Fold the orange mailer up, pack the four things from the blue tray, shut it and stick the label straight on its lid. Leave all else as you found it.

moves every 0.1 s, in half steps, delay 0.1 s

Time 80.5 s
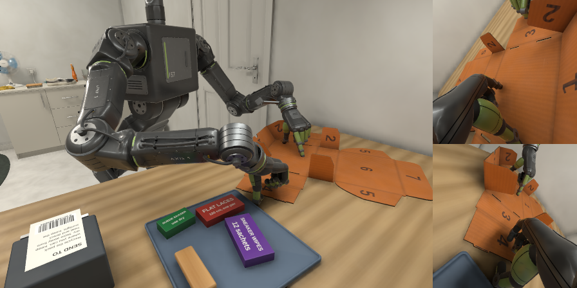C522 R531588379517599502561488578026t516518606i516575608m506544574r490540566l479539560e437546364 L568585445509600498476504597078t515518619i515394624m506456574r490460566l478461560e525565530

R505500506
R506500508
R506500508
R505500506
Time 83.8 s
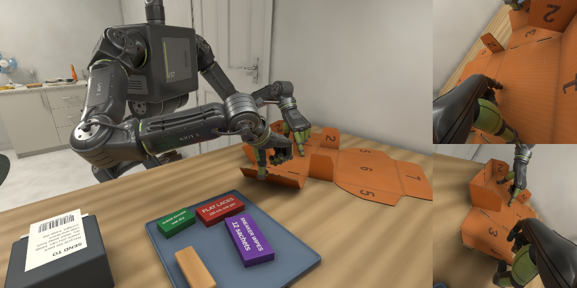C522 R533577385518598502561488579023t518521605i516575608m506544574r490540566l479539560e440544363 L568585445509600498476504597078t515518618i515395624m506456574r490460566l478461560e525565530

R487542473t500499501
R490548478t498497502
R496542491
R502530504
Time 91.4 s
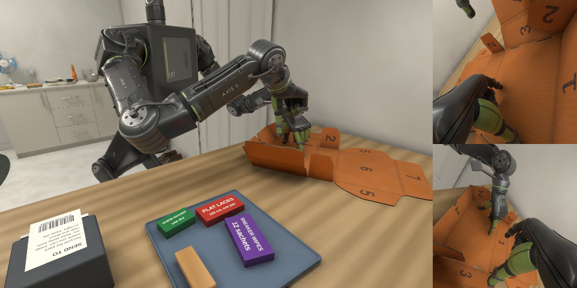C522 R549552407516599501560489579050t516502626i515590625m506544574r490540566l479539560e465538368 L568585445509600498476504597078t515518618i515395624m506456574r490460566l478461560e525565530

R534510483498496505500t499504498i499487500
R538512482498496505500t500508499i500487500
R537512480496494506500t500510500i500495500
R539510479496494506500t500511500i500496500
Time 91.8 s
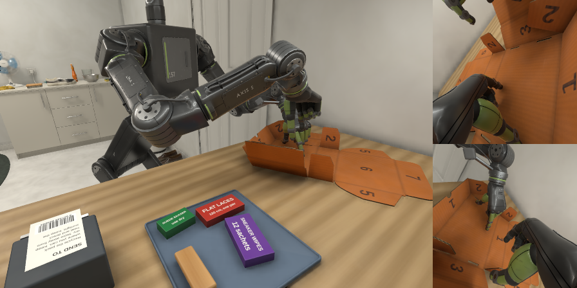C522 R557554403511599500557493582036t515510624i515577625m506544574r490540566l479539560e472535371 L568585445509600498476504597078t515518618i515395624m506456574r490460566l478461560e525565530

R539512479498494505500t500502500i500496500
R540512481498494505500t500512499i501484498m500500498r500500498l500501498
R541512480495496504500t500503500i500499500m500499500r499500500l500501500
R540516481496496506500t500503500m500500501
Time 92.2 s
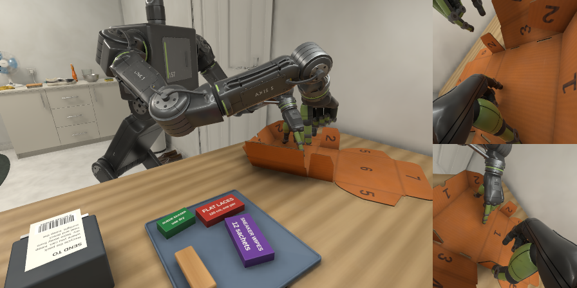C522 R565557398507600499554497584021t515520624i516568625m506543573r490540565l479539559e481530375 L568585445509600498476504597078t515518618i515395624m506456574r490460566l478461560e525565530

R534520483496494506500t500499500m500500501r500500501l500500501
R527528487497494504500
R522536490
R514540493498500501500
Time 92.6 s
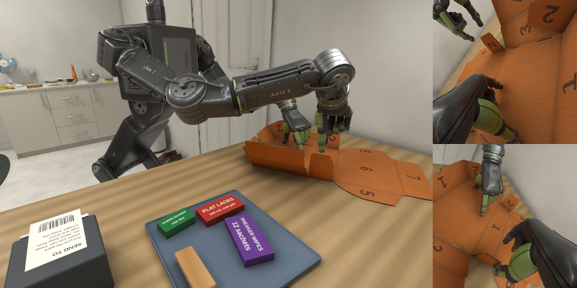C522 R571563395504600498551500586026t515519624i515575625m506543574r490540566l478540560e488527381 L568585445509600498476504597078t515518618i515395624m506456574r490460566l478461560e525565530

R505538497
R502536499
R500530500
R500522500
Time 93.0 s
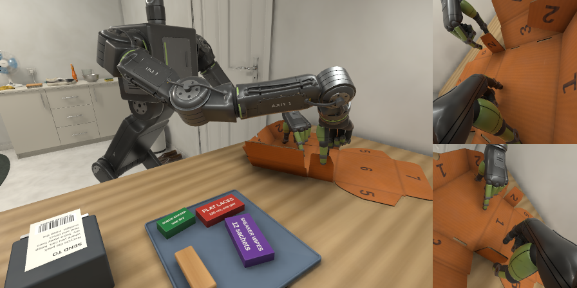C522 R572570394504600497551500586026t515519624i515575625m506543574r490540566l478540560e488529383 L568585445509600498476504597078t515518618i515395624m506456574r490460566l478461560e525565530

R500516500 Li502514504
hold
R503502501
Li502514503
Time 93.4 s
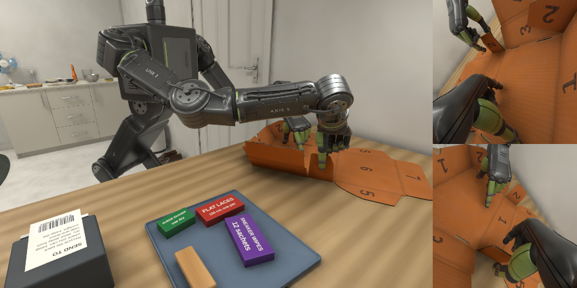C522 R572573394504600497551500586026t515519624i515575625m506543574r490540566l478540560e488530383 L568585445509600498476504597078t515518618i515395624m506456574r490460566l478461560e525565530

hold
hold
hold
R500500500
R498500501
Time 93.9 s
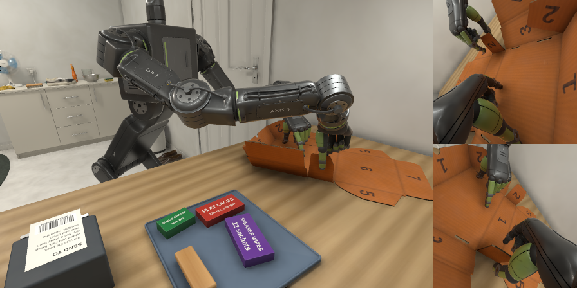C522 R572573394504600497551500586026t515519624i515575625m506543574r490540566l478540560e488530383 L568585445509600498476505597078t515519618i515395623m506456574r490460566l478461560e525565530

hold
hold
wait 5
Rt500505500i500495500
hold
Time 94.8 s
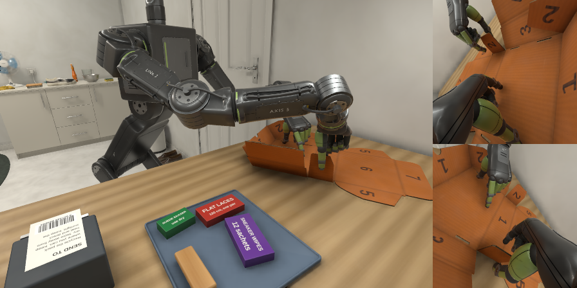C522 R572573394504600497551500586025t515519624i515574625m506543574r490540566l478540560e487530383 L568585445509600498476505597078t515519618i515395623m506456574r490460566l478461560e525565530

Rt500505500i500495500
Rt500504500i500495500
Rt500503500i500495500
Rt500503500i500495500
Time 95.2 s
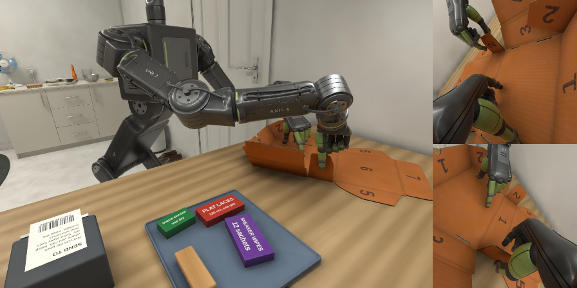C522 R572573394504600497551500586016t515525624i515568625m506543574r490540566l478540560e487530383 L568585445509600498476505597078t515519618i515395623m506456574r490460566l478461560e525565530

Rt500504500i500495500
Ri500495500
Rt499504500i500495500
Rt499504500i500495500
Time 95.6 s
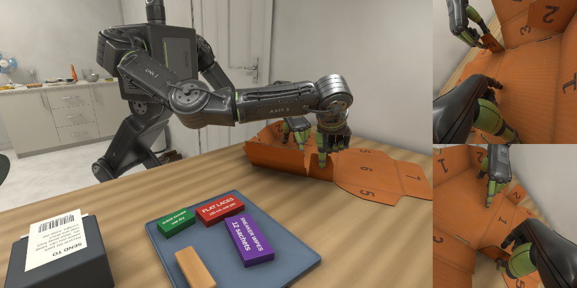C522 R572573394504600497551500586009t515529624i515562626m506543574r490540566l478540560e487530383 L568585445509600498476505597078t515519618i515395623m506456574r490460566l478461560e525565530

Rt500504500i501495500
Rt500504500i501494500
Rt500504500i501494500
Rt500504500i500494500
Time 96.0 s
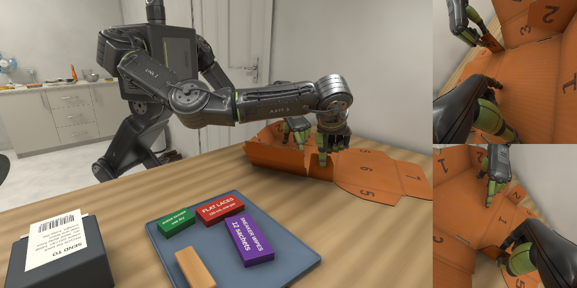C522 R572573394504600497551500586001t515533624i516555626m506543574r490540566l478540560e487530383 L568585445509600498476505597078t515519618i515395623m506456574r490460566l478461560e525565530

Rt500505500i500495499
Rt500505500
Rt500503500i500499500
Rt501512495i502487495m500500499r500500499l500500499
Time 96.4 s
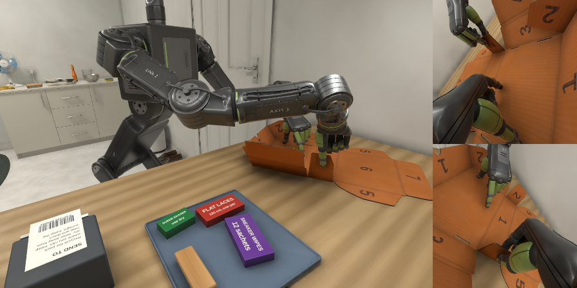C522 R572573394504600497551500586000t515537625i516553626m506543574r490540566l478540560e487530383 L568585445509600498476505597078t515519618i515395623m506456574r490460566l478461560e525565530

Rt503523489i505474487m500500497r500500497l500500497
R497496504t504532483i507465479l501500497
R494490505i507467480m500500497r500500497
R487488506i507468481m500500497r500500497l501501498
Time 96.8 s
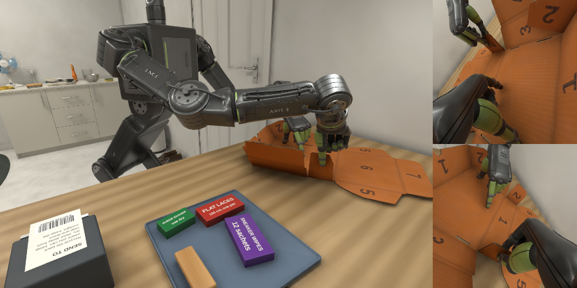C522 R571572395504600497551500586000t515539624i517550625m506543571r490540563l479540557e487531382 L568585445509600497476505597078t515519618i515395624m506456574r490460566l478461560e525565530

R482486509m500500497l501500498
R477484513m500500497r500500497l500500498 Lt503497502
R475484517t505531484i507467480m500500497r500500497l500500498
R469484519e472510478
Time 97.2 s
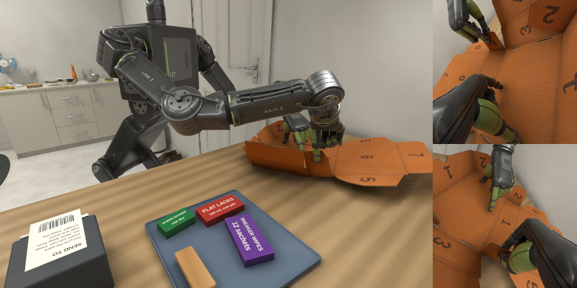C522 R567571397504600497551500586000t514539623i517550625m506543567r490540560l479540554e482534379 L568585445509600497476505597078t515519618i516395624m506456574r490460566l478461560e525565530

R466486521m500500497r500501497l500501498e469510477
R465492524
R465496524
R465502524m500501498r499501499l500501498 Li499513503
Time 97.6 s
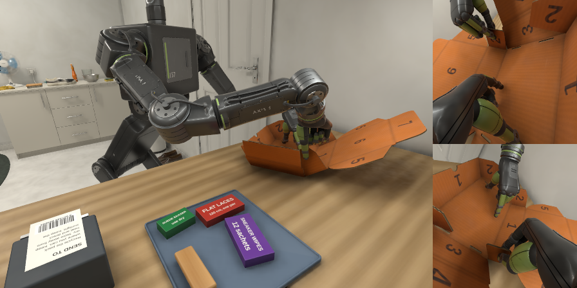C522 R559570401504600497552501586000t514539623i517550625m506543565r491541557l479541552e475537375 L568585445509600497477505597079t515519618i517396624m506456574r490460566l478461560e524565530

R466510526
R469516524
R472520520t507531484m500501499r500501499 Li499513503
R477522518501500502500 Li499513503
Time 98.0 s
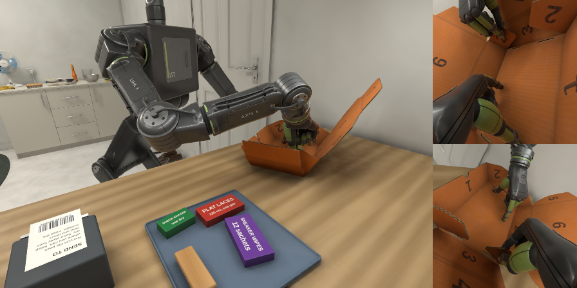C522 R553573404505600497552500586000t513539623i517550625m506545563r490542557l478542551e470541373 L568585445509600497477505597079t514519618i516396624m506456574r490460566l478461560e525565530

R483522515
R489516510 Li499513503
hold
Li499513503
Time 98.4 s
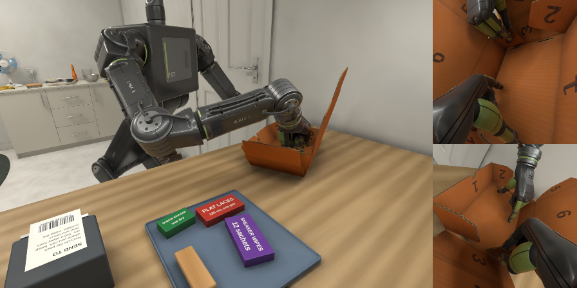C522 R551576406505600497552500585000t513539623i517550625m506545562r490542556l478542551e467543373 L568585445509600497477505597078t514519618i516396624m506456574r490460566l478461560e525565530

R498504505
Rt508531484r500501500
hold
R498508505 Li499513503
R498512505
R500512504
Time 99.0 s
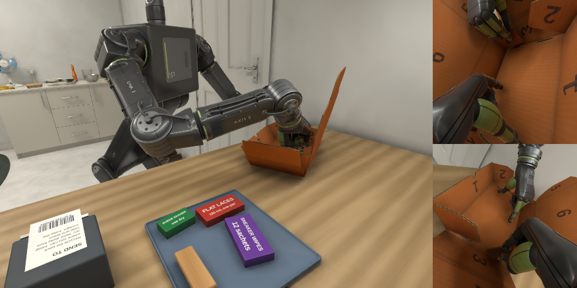C522 R551576406505600497552500585000t514539623i517550625m506545562r490543556l478542551e467543373 L568585445509600497477505597078t514519618i515395624m506456574r490460566l478461560e525565530

R500512504
R501514502
R501514502
hold
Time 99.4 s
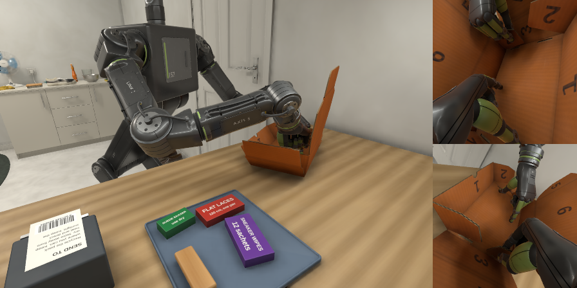C522 R550577406505600497552500586000t514539623i517550625m506545562r490543556l478542551e467544373 L568585445509600497477505597078t513519618i515395624m506456574r490460566l478461560e525565530

hold
R503512501
R503514501
hold
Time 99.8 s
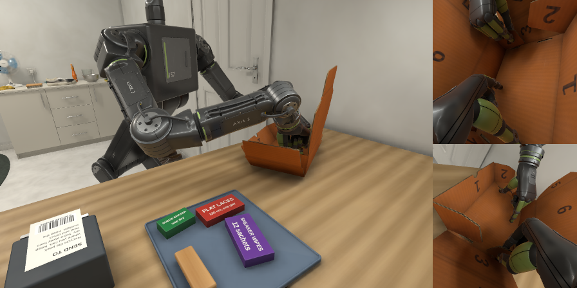C522 R550577406505600497552500586000t515539623i517550625m506545562r490543556l478542551e467544373 L568585445509600497477505597078t513519618i515395624m506456574r490460566l478461560e525565530

R502514499
hold
R504514498
R504514500t507531484
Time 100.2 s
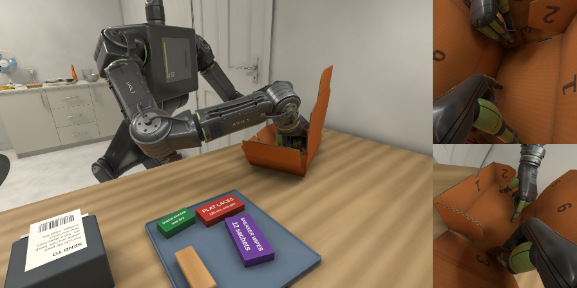C522 R550578406505600497552500586000t515539623i517550625m506545562r490543556l478542551e467544373 L568585445509600497477505597078t513519618i515395624m506456574r490460566l478461560e525565530

R504516500
hold
hold
R505514497 L501512511
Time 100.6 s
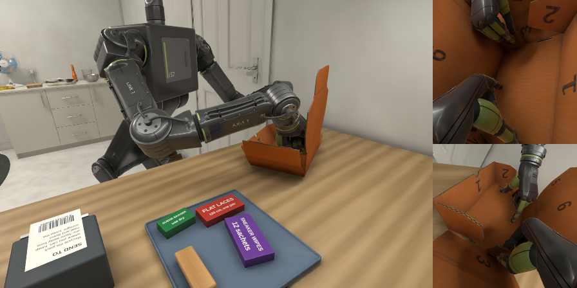C522 R550578407505600497551500586000t516539623i517550625m506545562r490543556l478542551e467544373 L568585445509600497477505597078t513519618i515395624m506456574r490460566l478461560e525565530

R505516497 L502482513
L497442512
L492410511t499497503i501502501
R498514496 L490420516499498503500t498497503i501490498
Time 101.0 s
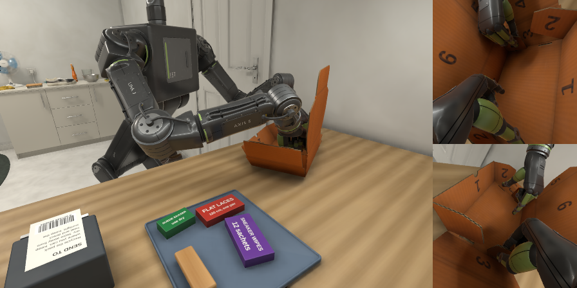C522 R551579407505600498551500586000t516539623i517550625m506545562r490543556l478542551e467544373 L567574447507600501476500597069t518515621i515407627m506456574r490460566l478461560e529561529

L494444521496496506500t498497502i501488497
L500468522488492512500i500490497
L501484520479488521500
L502492519476486525500
